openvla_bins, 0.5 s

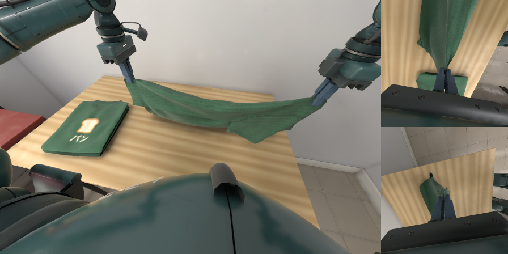R 371 -78 376, -1 64 76, -20 75 -63, 5. L -217 -174 459, 2 65 76, -20 75 -64, 4. Base. Head 12 50. Camera 510, 0 -64 -77

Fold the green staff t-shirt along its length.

128 128 128 128 128 128 13 128 128 128 128 128 128 0 99 132 128 128 128
